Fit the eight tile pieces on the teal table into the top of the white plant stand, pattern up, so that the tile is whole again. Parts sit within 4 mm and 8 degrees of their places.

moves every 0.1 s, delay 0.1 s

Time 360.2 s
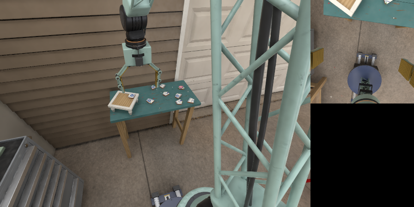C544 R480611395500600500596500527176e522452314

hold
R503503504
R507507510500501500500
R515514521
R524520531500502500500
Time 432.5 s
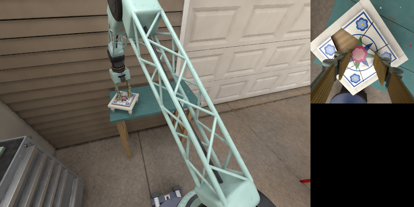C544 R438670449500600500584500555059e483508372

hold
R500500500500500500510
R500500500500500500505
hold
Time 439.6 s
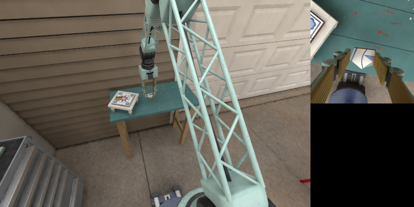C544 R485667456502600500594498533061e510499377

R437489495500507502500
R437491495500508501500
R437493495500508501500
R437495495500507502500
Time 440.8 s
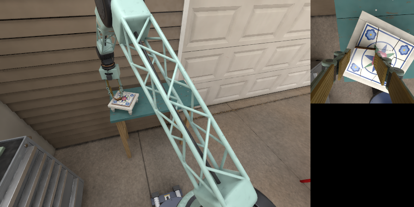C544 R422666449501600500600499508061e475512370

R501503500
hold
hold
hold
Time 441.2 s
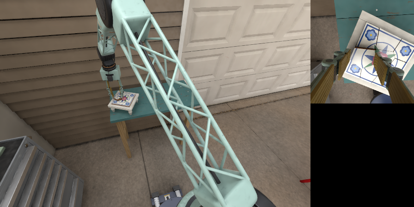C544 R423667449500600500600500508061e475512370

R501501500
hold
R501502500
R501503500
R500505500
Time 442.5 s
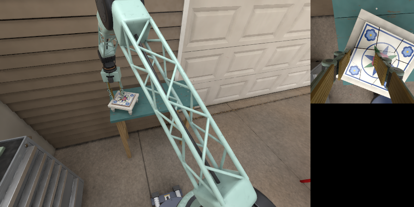C544 R423671449500600500600500508061e475514371

R500500500500500500505
hold
hold
hold
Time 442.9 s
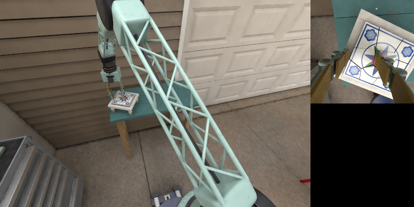C544 R423671449500600500600500508067e475514372

hold
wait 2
R501490499
R505478498
R513459495
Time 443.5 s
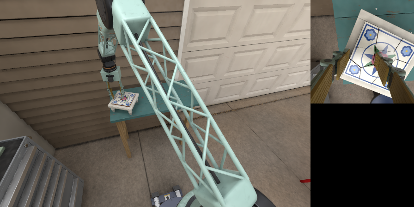C544 R423668449500600500600500508067e475513371

R521447492500500500540
R526442490500500500540
R527447491499500500540
R522463493498500499540
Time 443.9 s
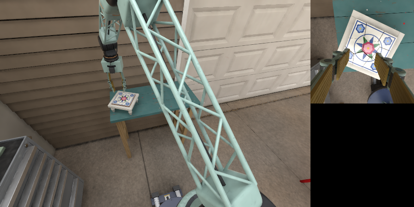C544 R432647446499600502600501508066e484498363

R515478495498500499540
R507492497498500498540
R502498500499500498540
R500500501499500499540
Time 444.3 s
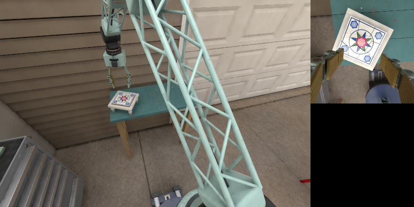C544 R438638444499600501600501508102e490490358

R500501500499500499533
hold
R499501499500500500500
hold
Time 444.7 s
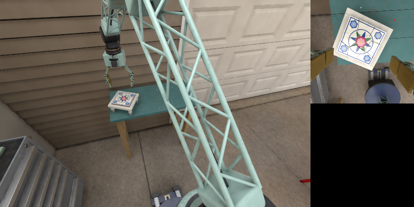C544 R438638444500600500600500508140e489491359

hold
hold
hold
hold
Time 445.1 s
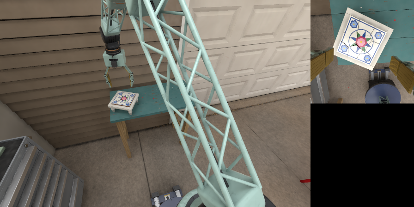C544 R437638444500600500600500508140e489491359

hold
hold
hold
hold
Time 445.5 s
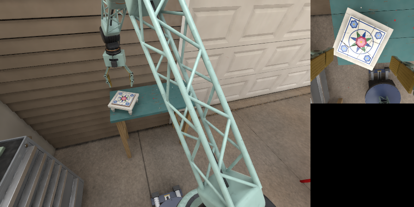C544 R437638444500600500600500508140e489491359

done
